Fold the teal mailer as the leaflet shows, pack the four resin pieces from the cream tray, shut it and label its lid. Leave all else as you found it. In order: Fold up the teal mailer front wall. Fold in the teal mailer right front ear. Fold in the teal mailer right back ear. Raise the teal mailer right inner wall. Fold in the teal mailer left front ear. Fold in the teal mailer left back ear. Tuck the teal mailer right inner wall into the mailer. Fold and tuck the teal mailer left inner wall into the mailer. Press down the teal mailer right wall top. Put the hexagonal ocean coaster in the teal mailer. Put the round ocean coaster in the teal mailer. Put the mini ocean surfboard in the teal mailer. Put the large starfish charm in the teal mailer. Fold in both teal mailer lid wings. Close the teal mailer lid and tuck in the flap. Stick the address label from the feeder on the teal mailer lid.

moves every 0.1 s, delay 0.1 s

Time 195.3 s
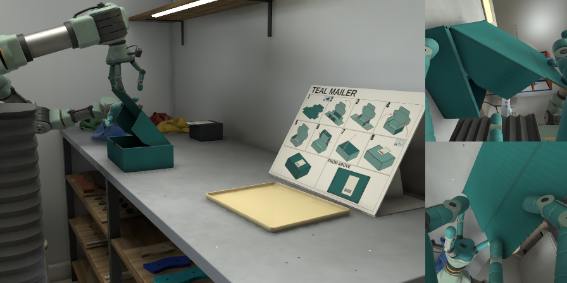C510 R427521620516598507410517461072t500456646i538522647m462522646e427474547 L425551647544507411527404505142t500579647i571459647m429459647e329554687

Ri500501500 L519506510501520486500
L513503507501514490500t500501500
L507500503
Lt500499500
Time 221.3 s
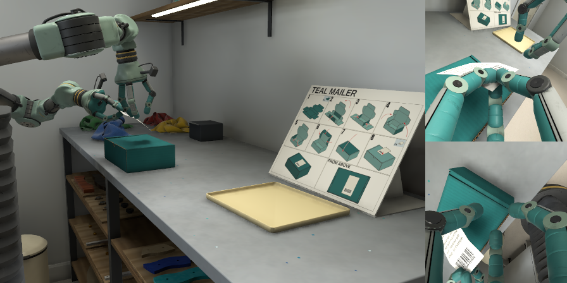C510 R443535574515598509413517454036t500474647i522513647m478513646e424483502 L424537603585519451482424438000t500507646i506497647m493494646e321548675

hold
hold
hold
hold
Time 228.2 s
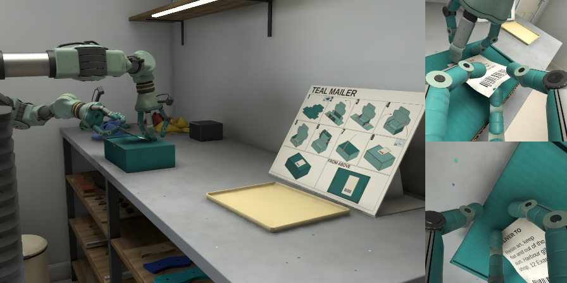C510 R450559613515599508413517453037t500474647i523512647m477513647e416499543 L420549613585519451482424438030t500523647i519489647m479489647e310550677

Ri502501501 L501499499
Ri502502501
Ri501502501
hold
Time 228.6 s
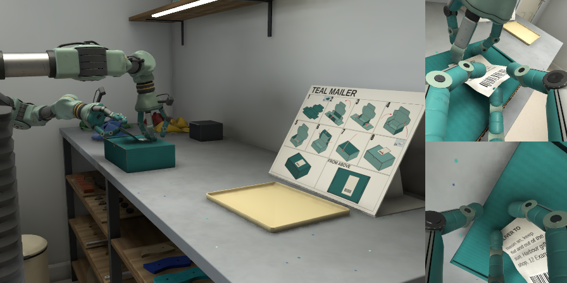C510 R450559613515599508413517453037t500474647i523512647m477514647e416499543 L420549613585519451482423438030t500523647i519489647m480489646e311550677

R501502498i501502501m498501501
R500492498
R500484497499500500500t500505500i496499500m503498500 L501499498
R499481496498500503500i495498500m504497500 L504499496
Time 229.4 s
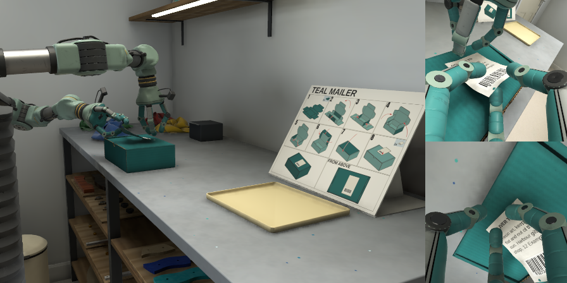C510 R450554612509599505412510453027t500479646i518511646m481511646e414494546 L422549611585519451482423438030t500523647i519489647m480488646e313551675

R496491495496500508500t500504499i496497498m504498498 L510501490e514503494
R497493495t500505498i493496497m507496497 L510500490e514503493
R497496496499500503500t500508497i489494495m511494495 L508500491e512503493
Rt500497501i504502502m497502502 L505499493m500500501e509502495
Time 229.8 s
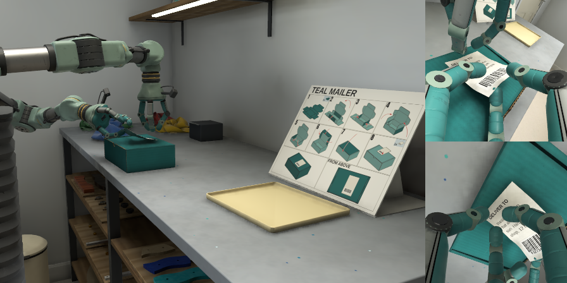C510 R449552611501600500412501452014t500484644i512507644m487507643e411493550 L426550608585519451482423438030t500523647i519489647m480488646e317552673

Rt500494503m494504504 L502499495e505500498
Rm493504504 Le503499499
hold
hold
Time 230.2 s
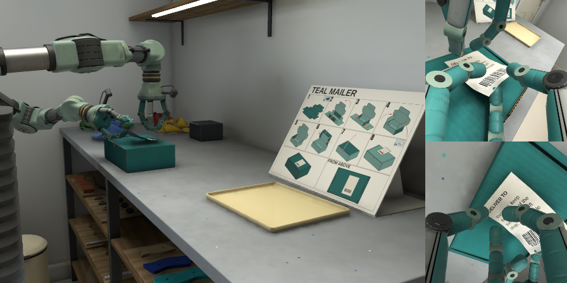C510 R449551611500600500412500452023t500480647i516509646m483510646e411493551 L427550607585519451482423438030t500523647i519489647m480488647e318553672

Lm501500499
hold
hold
R498498497
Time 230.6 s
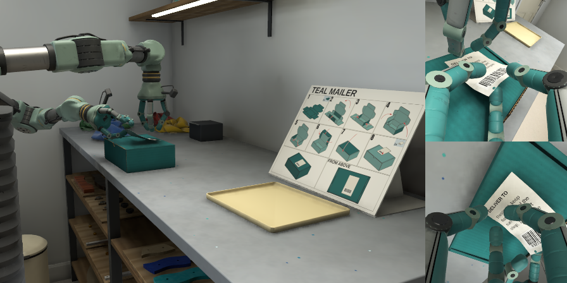C510 R449551611500600500412500452024t500480647i517509646m483510646e411493551 L427550607585519451482423438029t500523647i519489647m481489647e318553672

L499498498m499500500
hold
R498499497
hold
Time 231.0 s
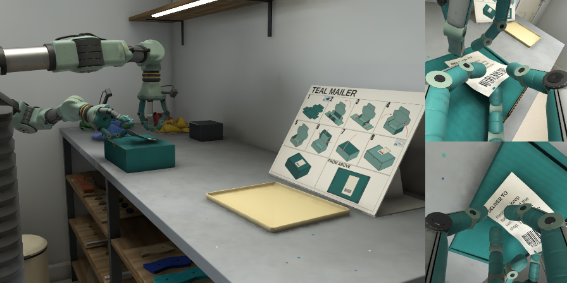C510 R449551611500600500412500452024t500480647i517509646m483510646e411493550 L427550607585519451482423438030t500523647i519489647m480489647e318553672

hold
L498499498500497500500
L497499499500494500500
L495499498500492500500
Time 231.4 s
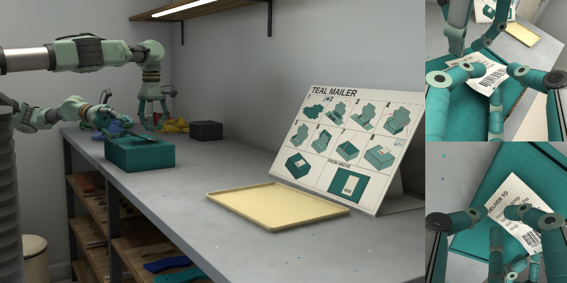C510 R449551611500600500412500452024t500480647i517509646m483510646e411493550 L427550607585519452482423438030t500523647i519489647m480489647e318553672

L495498499500491500500
L495498499500491500500e496527478
L496498500500492500500e496531473
L497499500500494500500
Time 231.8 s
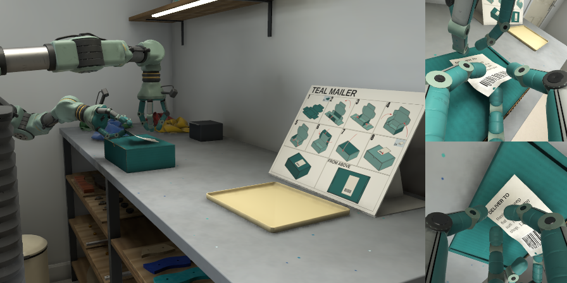C510 R449551611500600500412500452024t500480647i517509646m483510646e411493550 L425549607590519460488423437030t500523647i519489647m480489647e316562665

hold
hold
hold
hold
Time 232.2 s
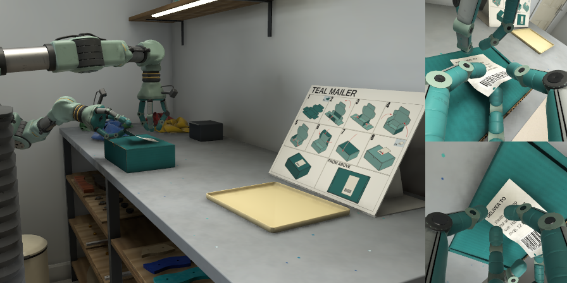C510 R449551611500600500412500452024t500480647i517509646m483510646e411493550 L425550608591519464491423437030t500523647i519489647m480489647e315566662

L500497498
L501495498
L502494498
L503494498
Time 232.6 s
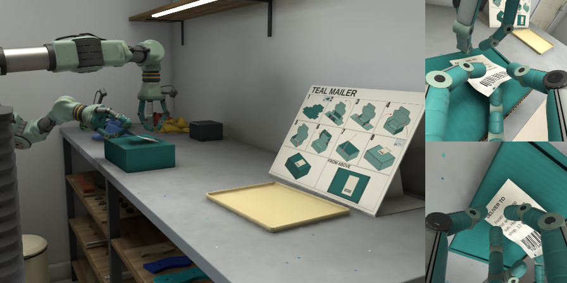C510 R449551611500600500412500452024t500480647i517509646m483510646e411493550 L425549608591519464491423437030t500523647i519489647m480489647e316566662

L502497498
L501500497
L501503497
L500503497
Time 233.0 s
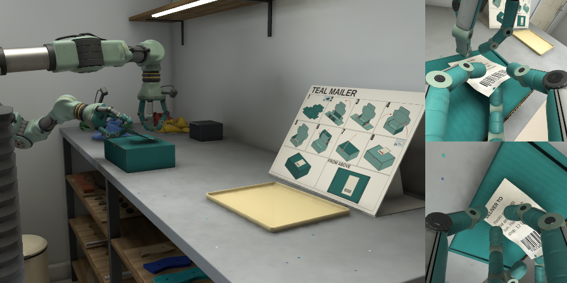C510 R449551611500600500412500452024t500480647i517509646m483510646e411493550 L426549608591519464491423436030t500523647i519489647m480489647e317565662

L500502498
hold
hold
hold
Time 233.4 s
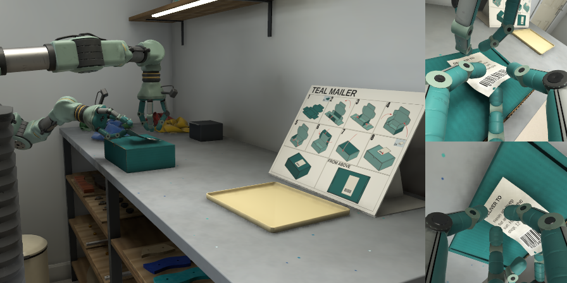C510 R449551611500600500412500452024t500480647i517509646m483510646e411493550 L426550607591519464491423437030t500523647i519489647m480489647e317566661

R496500497 L499497499
R493501496 L498496500
R491503495 L498495501
R491504495 L497495501
R493507495 L498498500
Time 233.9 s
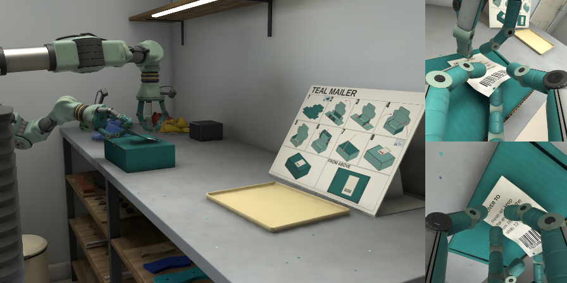C510 R447552611500600500412500452024t500480647i517509646m483510646e412493549 L426549608591519464491423436030t500523647i519489647m480489647e317566661

R494510497 L498501499
R496513497 L499503499
R497514497
R498512497
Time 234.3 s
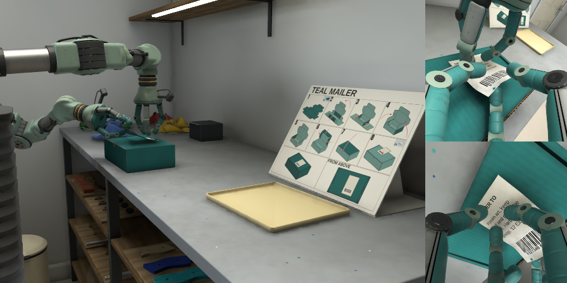C510 R446556610500600500412500452024t500480647i517509646m483510646e414496546 L426550608591519464491423437030t500523647i519489647m480489647e316566662

R499510498
R499509498
R499508498
R498508498
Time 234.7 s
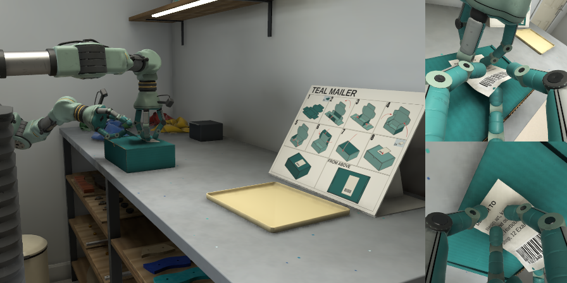C510 R446560610500600500412500452023t500480647i517510646m483510646e414498546 L426550608591519464491423436030t500523647i519489647m480489647e316566662

R498509498
R498509498
hold
Ri500501501
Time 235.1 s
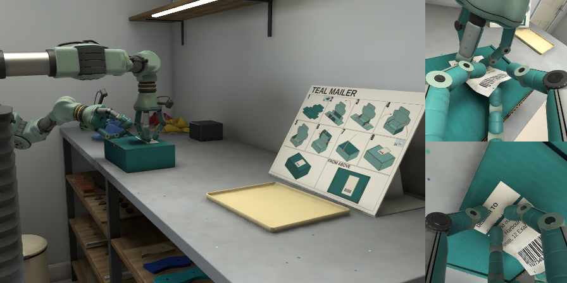C510 R446560610501600501412501453023t500481646i517510646m483510646e414498546 L425550608591519464491423436030t500523647i519489647m480488647e316566661

Rm499500501
Rt500498502
hold
Lm501501499
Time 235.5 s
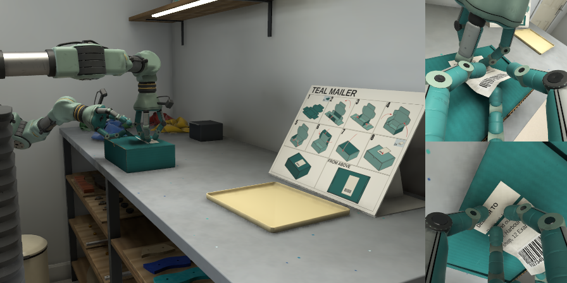C510 R446560610501600501412501453023t500481646i517510646m483510646e414498546 L425550608591519464491423436030t500523647i519489647m480488647e316566661

Rt500497502i501501501 Lm501502499
Rm498500501
hold
Rt500496502
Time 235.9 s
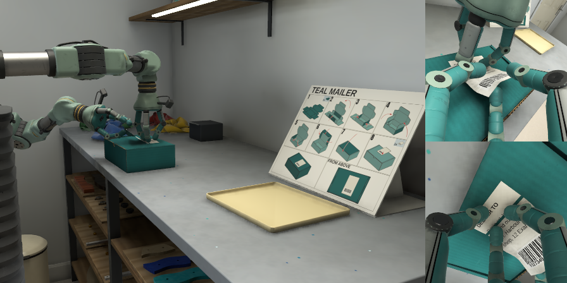C510 R446560610501600501412501453023t500481646i517510646m483510646e414498546 L426550608591519464491423436030t500523647i519489647m480488646e316566661

hold
L500499500
Rt500495502
hold
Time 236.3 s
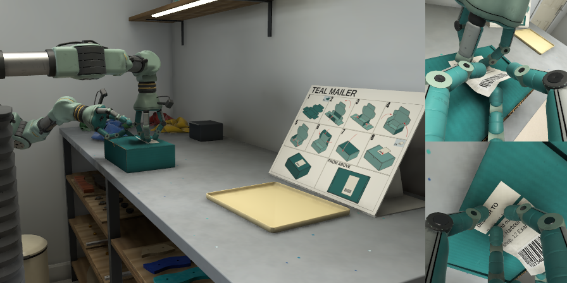C510 R446560610501600501412502453023t500481646i517510646m483510646e414498546 L426550608591519464491423436030t500523647i519489647m480489646e316566662

Lm501501500
Rt500495502m497501501
hold
Rt500494502
